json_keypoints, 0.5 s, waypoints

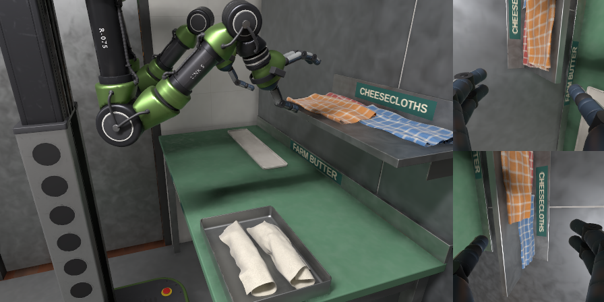R 517 -275 1246, 91 16 -38, 37 6 93, 106, tips 0 -62 145, 12 61 147, -12 61 147. L 515 5 1247, 91 -16 -38, -37 7 -93, 106, tips 0 62 145, 12 -61 146, -12 -61 147. Base. Camera 95 -953 1393, 28 88 -39, 95 -31 -1
{"right": {"points": [407.3, -294.1, 1291.1, 493.4, -278.5, 1187.5, 540.1, -270.5, 1304.4], "thumb": [0.0, -62.4, 145.4], "index": [11.5, 60.7, 146.8], "middle": [-11.5, 60.9, 146.6]}, "left": {"points": [405.8, 24.1, 1291.9, 491.9, 9.1, 1188.4, 538.7, 0.7, 1304.9], "thumb": [0.0, 62.2, 145.4], "index": [11.5, -60.8, 146.5], "middle": [-11.5, -60.5, 146.8]}, "base": [0.0, 0.0, 0.000]}

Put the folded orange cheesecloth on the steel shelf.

{"right": {"points": [402.6, -293.2, 1291.1, 487.5, -274.8, 1180.7, 537.6, -264.8, 1317.5], "thumb": [0.0, -74.4, 145.4], "index": [11.5, 72.8, 146.8], "middle": [-11.5, 73.0, 146.6]}, "left": {"points": [401.5, 24.3, 1290.9, 487.3, 6.5, 1181.1, 536.2, -4.5, 1318.4], "thumb": [0.0, 75.3, 145.6], "index": [11.5, -74.0, 146.6], "middle": [-11.5, -74.0, 146.9]}, "base": [-0.1, 0.2, 0.000]}
